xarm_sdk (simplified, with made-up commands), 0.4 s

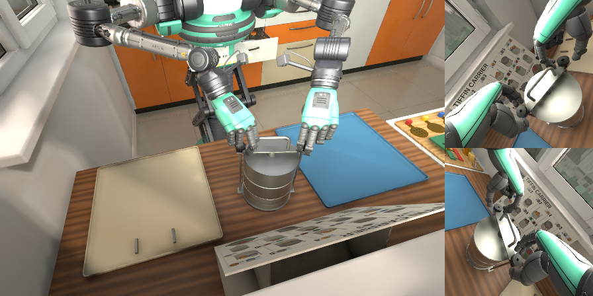R 591 -148 207, 0 -1 -100, 94 35 0, 34, tips 15 22 125, 23 72 126, 6 72 126, -10 40 65, -21 39 58. L 650 2 207, 1 1 -100, -78 62 0, 34, tips 15 -22 124, 24 -71 125, 7 -71 125, -10 -39 65, -21 -39 58. Base. Camera 987 -325 624, -68 22 -70, 35 94 -5
right.set_servo_cartesian([590.8, -147.6, 207.4, -179.9, 0.6, 110.4])
right.set_gripper_position(305)
right.move_thumb(15.0, 22.2, 124.7)
right.move_index(23.4, 71.6, 125.8)
right.move_middle(6.0, 71.7, 125.6)
right.move_ring(-9.5, 39.6, 64.7)
right.move_little(-21.0, 38.6, 58.3)
left.set_servo_cartesian([650.3, 1.7, 206.9, -180.0, 0.7, -128.6])
left.set_gripper_position(302)
left.move_thumb(15.4, -22.0, 124.5)
left.move_index(24.0, -71.1, 125.1)
left.move_middle(6.7, -71.2, 125.4)
left.move_ring(-9.7, -39.4, 64.9)
left.move_little(-21.1, -38.7, 58.4)
base.move(0.0, 0.0, 0.0)

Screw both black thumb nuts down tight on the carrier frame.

right.set_servo_cartesian([592.8, -148.5, 206.6, -180.5, -0.1, 122.2])
right.set_gripper_position(304)
right.move_thumb(15.1, 22.3, 124.7)
right.move_index(23.3, 71.5, 125.8)
right.move_ring(-9.5, 39.6, 66.2)
right.move_little(-20.5, 38.7, 58.8)
left.set_servo_cartesian([650.6, 0.7, 206.9, -180.2, 0.4, -81.6])
left.set_gripper_position(306)
left.move_thumb(15.5, -21.4, 124.5)
left.move_index(24.0, -71.9, 125.0)
left.move_middle(6.7, -71.6, 125.3)
left.move_ring(-9.7, -40.2, 65.6)
left.move_little(-20.8, -38.8, 58.6)
base.move(-0.1, 0.0, 0.0)
